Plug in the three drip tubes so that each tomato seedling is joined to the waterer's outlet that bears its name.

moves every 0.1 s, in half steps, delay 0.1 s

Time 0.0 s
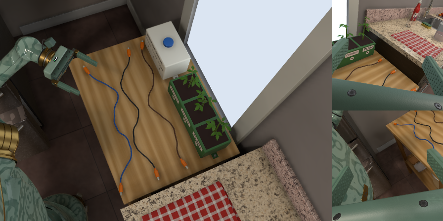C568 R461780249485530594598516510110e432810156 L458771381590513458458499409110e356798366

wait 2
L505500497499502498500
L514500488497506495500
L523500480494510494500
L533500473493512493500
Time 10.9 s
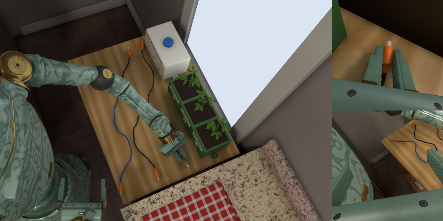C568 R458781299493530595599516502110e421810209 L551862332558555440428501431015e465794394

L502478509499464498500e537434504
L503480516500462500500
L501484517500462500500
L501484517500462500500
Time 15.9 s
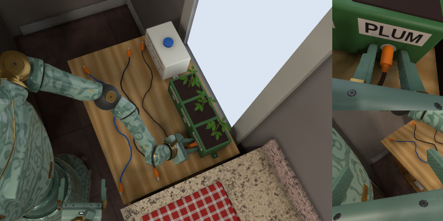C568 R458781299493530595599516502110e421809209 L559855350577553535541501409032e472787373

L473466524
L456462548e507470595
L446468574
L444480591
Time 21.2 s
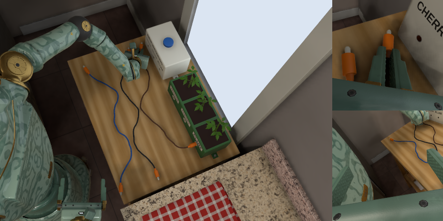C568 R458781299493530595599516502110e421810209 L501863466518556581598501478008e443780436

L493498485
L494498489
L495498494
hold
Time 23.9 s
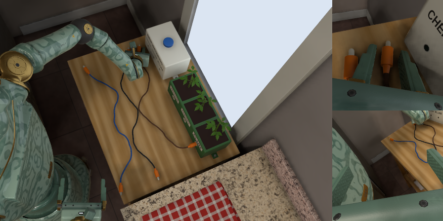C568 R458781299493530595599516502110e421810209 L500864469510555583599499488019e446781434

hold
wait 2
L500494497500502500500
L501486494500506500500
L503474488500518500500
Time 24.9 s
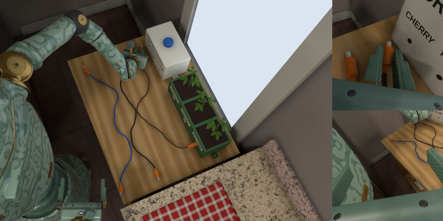C568 R458781299493530595599516502110e421810209 L501857463528555579594499466015e441776440

L519484447500540500500
L519488444500540500500
L521490443500542500500
L521494443502542499500e495488507
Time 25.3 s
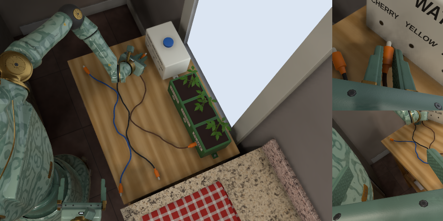C568 R458781299493530595599516502110e421810209 L505854451550555567580499440015e437773443

L521498443502540499500
L523500443500540500500
L526502449498540501500
L527506460499540498500
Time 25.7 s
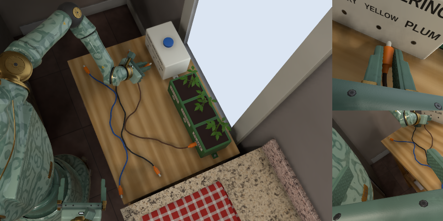C568 R458781299493530595599516502110e421810209 L510854439568554550560500420015e436771444

L526510474499536498500
L518510488500524500500
L512506498500512500500
hold
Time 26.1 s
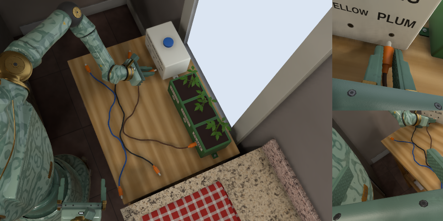C568 R458781299493530595599516502110e421810209 L515855434577554534541499409015e436771444

L500500500
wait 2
L503496500
L507496502500498500500
L511496504
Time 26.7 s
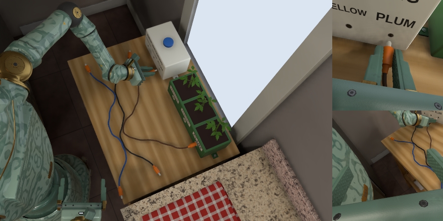C568 R458781299493530595599516502110e421810209 L515856435577554533540499408015e436771444

L512498506
L512498506
L511500504
L511498504
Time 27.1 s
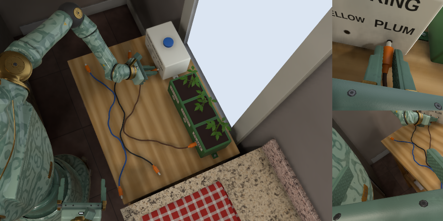C568 R458781299493530595599516502110e421810209 L518855436577554534541499409015e437771444

L512498506
L513496507500500497500
L516496507502500496500
L516496507
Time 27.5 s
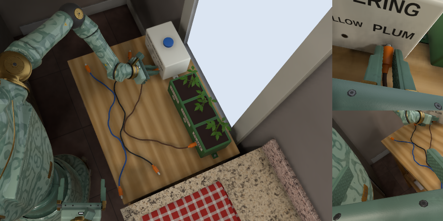C568 R458781299493530595599516502110e421810209 L520855436577554534541499409015e438771443

L520494509
L524494511502500496500
L522494511
L526494513
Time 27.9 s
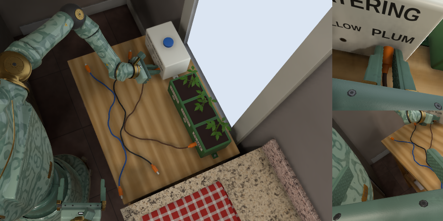C568 R458780299493530595599516502110e421810209 L521855437577555534541499409015e438771443

L531492516505498493500
hold
L530492515
L519494511502498493500
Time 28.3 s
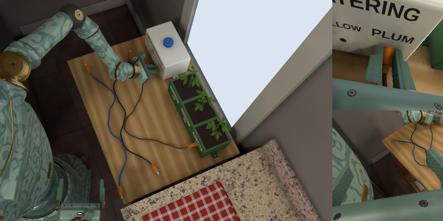C568 R457780299493530595599516502110e421810209 L521855437577555534541499409015e439771443

L507496505501498494500
L500496500502500496500
L495496497502500499500
L495498497
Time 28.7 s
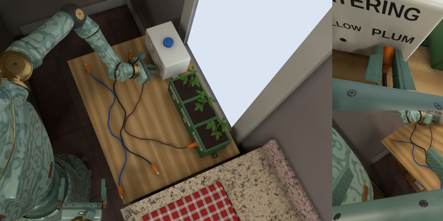C568 R458781300493530595599516502110e421810209 L521855437577554534541499409015e438771443

hold
hold
L496498498500500500519
L499496498
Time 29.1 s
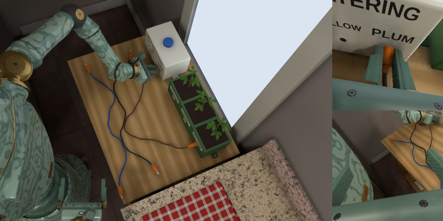C568 R458781300493530595599516502110e421810209 L521855437577554534541499409015e438771443

L496492498500498500500
L494488499500494500500
L487482503497484500500e501488502
L478474505496474501500
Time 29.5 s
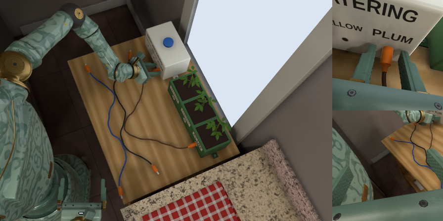C568 R458781299493530595599516502110e421810209 L520854437576554537544499410034e438771443

L466474509497466502500
L458482515498464504500
L455490521498464504500
L453496522497464502500
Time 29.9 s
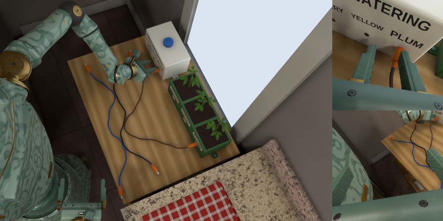C568 R458781299493530595599516502110e421809209 L513849439564556552564498423034e437769444

L452500523497462502500
L453502525497462502500
L454506526497462502500
L454508526497464502500
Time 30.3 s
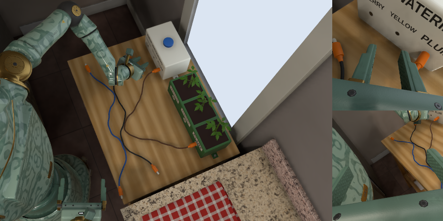C568 R458781299493530595599516502110e421809209 L503849444547559565582498443034e436770444

L457508527497464502500
L457510527497462502500
L460514527497462502500
L464518526495464504500
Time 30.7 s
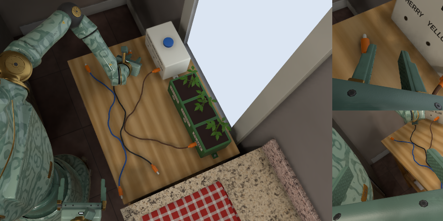C568 R458781299493530595599516502110e421809209 L494852450527561574594498467034e436771444

L472520522495466504500e518504491
L481516518497468502500
L490512513498478501500
L496508508498488501500
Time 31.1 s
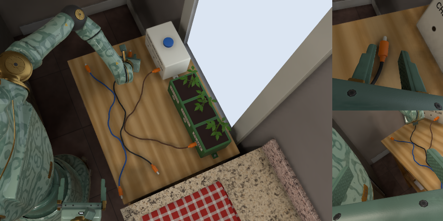C568 R458781299493530595599516502110e421810209 L489856454508564577599500490034e439772442

hold
L500500500500500500500
hold
hold
L498502504
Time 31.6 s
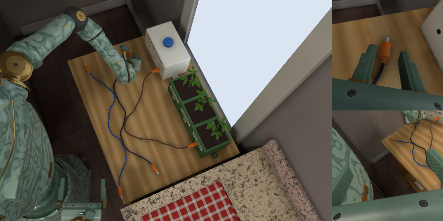C568 R458781299493530595599516502110e421810209 L489856455506564576600500493034e440773441

L499506508
L500514516
L501520520
L501524520500502500500
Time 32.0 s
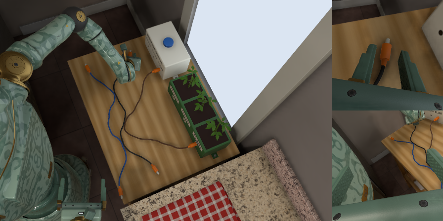C568 R458781299493530595599516502110e421810209 L489858457506564576600500493034e440774441

L500526516
L499522508
L498514504
L498506501
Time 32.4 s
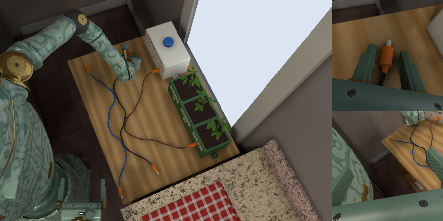C568 R458781299493530595599516502110e421810209 L489863460506564576600500492034e440776440

hold
hold
L500500500500500500466
hold
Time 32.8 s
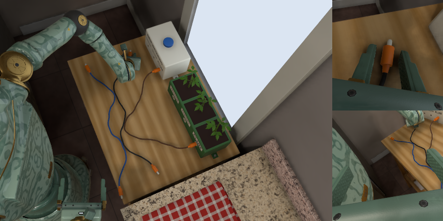C568 R458781299493530595599516502110e421810209 L489864460506564576600500492034e441776440

hold
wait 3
L499496498500502500500
L500492497500506500500
L503486498500516500500
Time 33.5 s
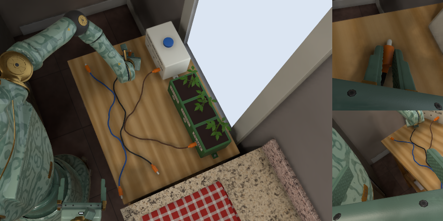C568 R458781299493530595599516502110e421810209 L489864460507564576600500491015e440776440

L505480496500526500500
L505476496500532500500
L507476497499536498500
L509476498499538498500
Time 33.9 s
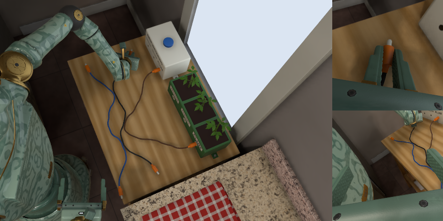C568 R458781299493530595599516502110e421810209 L490860459519564574597500475015e436773443

L511474501502538499500
L512476506502536499500
L513480510500536500500
L516486513500536500500
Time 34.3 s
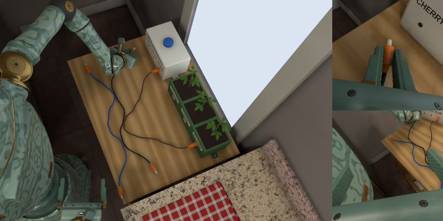C568 R458781299493530595599516502110e421810209 L492855459539564567587499450015e428768448

L517490515500538500500
L520496515500538500500
L521500514500538500500
L520504509500538500500
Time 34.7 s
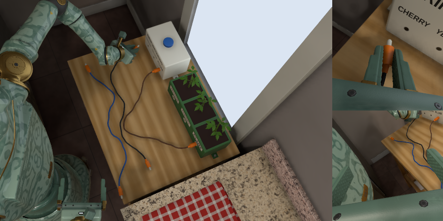C568 R458781299493530595599516502110e421810209 L496853462555564554570500429015e422764451

L519506508499536498500
L517506505499534498500
L514506502500532500500
L510504500500522500500
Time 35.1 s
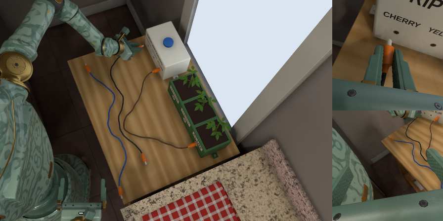C568 R458781299493530595599516502110e421810209 L500855464567563538549499413015e419763452

L506504501500510500500
L502502499500504500500
hold
hold
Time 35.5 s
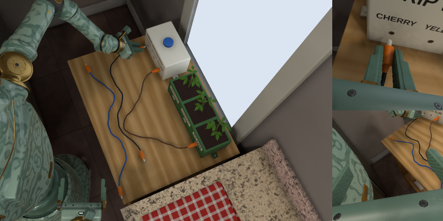C568 R458781299493530595599516502110e421810209 L502856464571564531540499408015e419763452

L502496503
L508496504502498499500
L511496504
L511498504
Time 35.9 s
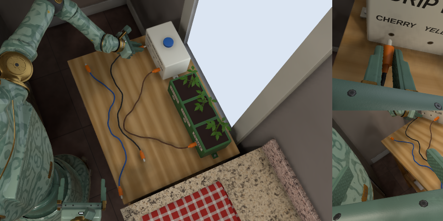C568 R458781299493530595599516502110e421810209 L503855465571563531540499408015e420763452

L512498506
L512498506
L512498506
L512498506
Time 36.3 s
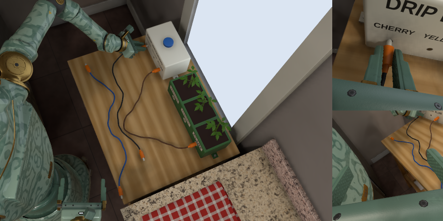C568 R458781299493530595599516502110e421810209 L505855465571563531540500409015e421764451

L515496509
L517494509502500496500
L517494509
L519492511
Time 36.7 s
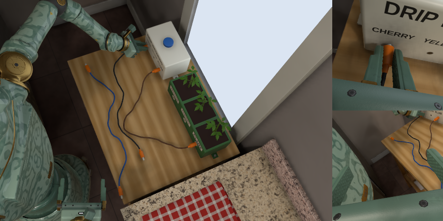C568 R458781299493530595599516502110e421810209 L507856466571564531540499408015e422765451

L523492513
L522492511503498495500
L526492513
L530490515
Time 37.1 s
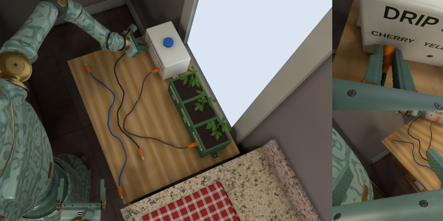C568 R458780299493530595599516502110e421810209 L508856467571564530540499408015e423765450

L531490516
L528492516
L517492512
L505494506503498495500
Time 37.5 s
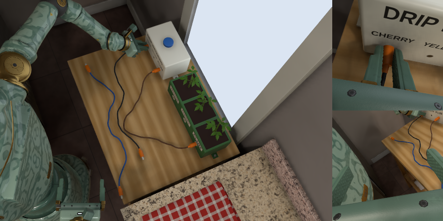C568 R457780299493530595599516502110e421810209 L508856467571564530540499408015e424765450

L498494501502500496500
L495496497502500499500
L495496497
hold
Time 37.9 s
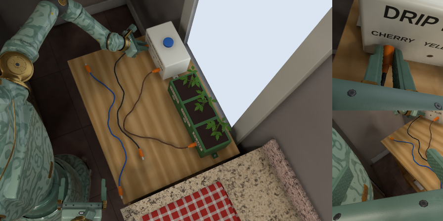C568 R458781300493530595599516502110e421810209 L508856466571563531540500408015e423765451

hold
L496496498499500498519
L497494500
L495484497500502500500
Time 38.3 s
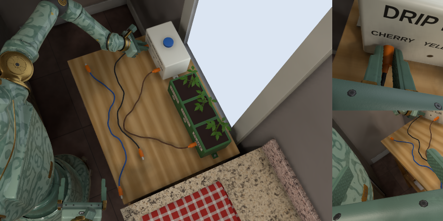C568 R458781300493530595599516502110e421810209 L508856466571563531540499409026e423765451

L493476488500506500500
L487466464500516500500
L484460438499528498500
L488468412499536498500
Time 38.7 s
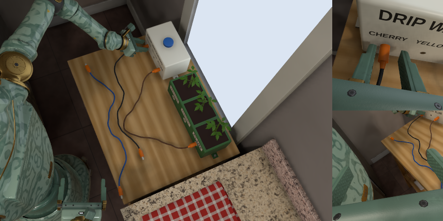C568 R458781300493530595599516502110e421810209 L506851463573563527535499407034e419762452

L493480395499540498500
L497490387500542500500
L498496386499542498500
L498498386499542498500
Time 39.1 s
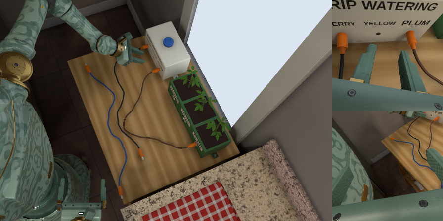C568 R458781299493530595599516502110e421810209 L504846443578563506509499400034e414759453

L497500384499540498500
L500502385499540498500e531508493
L500504388499540498500e532510492
L501504386499542498500e535514490
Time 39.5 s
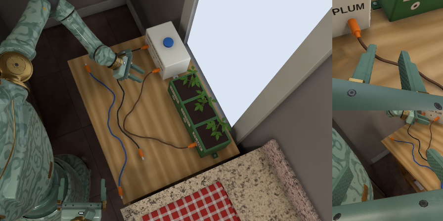C568 R458781299493530595599516502110e421810209 L503846419577562484480499402034e417760452

L496510386498542501500
L498506389499540498500
L499506390499540498500
L499508390499540498500
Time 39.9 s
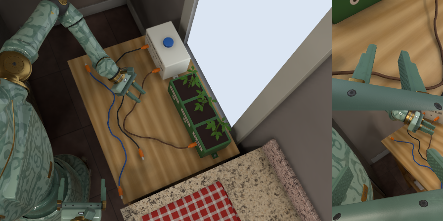C568 R458781299493530595599516502110e421809209 L503848396569561461452499412034e425764450

L498510389500540500500
L498512389500540500500
L499512390499540498500
L497514394499540498500
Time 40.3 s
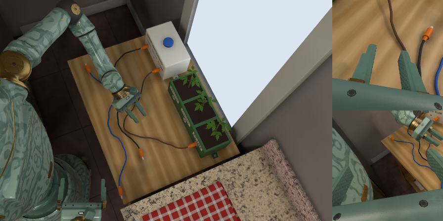C568 R458781299493530595599516502110e421809209 L503850372556560443429499430034e437769444

L497514400500540500500
L498514414500538500500
L499516432499534498500
L499516457500522500500
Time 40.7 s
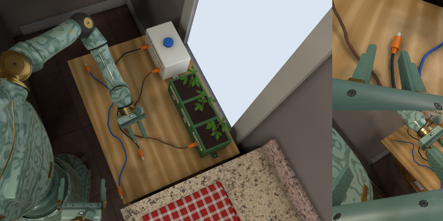C568 R458781299493530595599516502110e421809209 L503853352537560429412499453034e447776435

L500512477500510500500
L501506492
hold
L500498500500500500500
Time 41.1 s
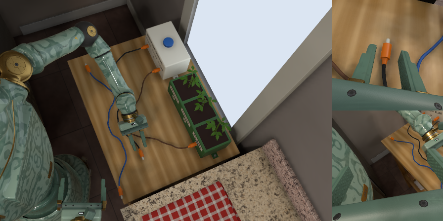C568 R458781299493530595599516502110e421809209 L503856345530559425407499463034e449781431

hold
L500500500
L500502497
L502506493
L504514486
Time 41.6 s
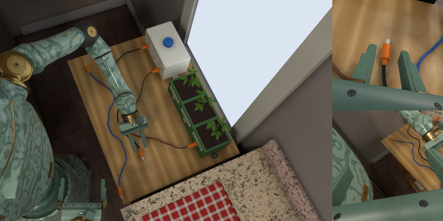C568 R458781299493530595599516502110e421809209 L503856345530559425407499463034e450781431

L505520481
L507524479500502500500
L506526485
L501522492
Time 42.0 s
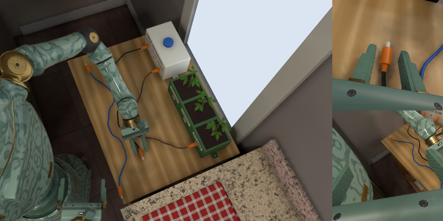C568 R458781299493530595599516502110e421809209 L505861341529559425407499464034e451785427

L499514496
hold
L500502500
hold
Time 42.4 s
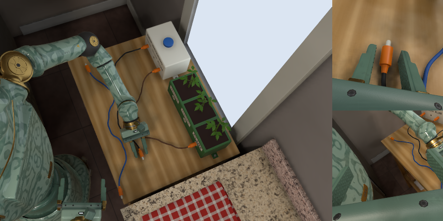C568 R458781299493530595599516502110e421809209 L505864340529559425407499464034e451788425

hold
L500500500500500500466
hold
hold
hold
